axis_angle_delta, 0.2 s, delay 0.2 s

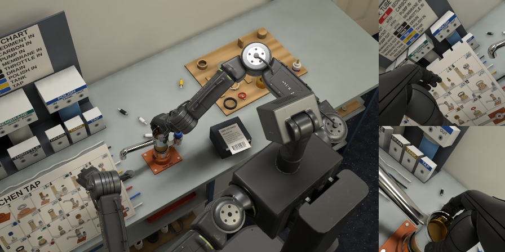R 493 111 162, 0 13 -99, 100 -6 -1, 47, tips 12 9 105, 17 68 105, 3 69 105, -11 63 102, -23 63 92. L 394 411 301, 0 0 -100, -100 0 0, 81, tips 13 10 103, 18 -89 104, 3 -90 105, -11 -90 102, -24 -88 86. Base. Camera -263 628 1597, 42 -36 -83, -65 -76 1

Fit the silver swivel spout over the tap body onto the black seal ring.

right position: 0.0 -0.1 -1.2; rotation: 0.95 -0.19 -0.26 0.1; gripper: 3.2; thumb: 0.2 4.3 -1.5; index: 0.0 -2.6 -0.7; middle: 0.1 -1.7 -0.4; ring: 0.1 -0.5 -0.1; little: 0.0 0.0 0.0
left position: 0.0 0.0 0.0
base: 0.0 0.0 0.0
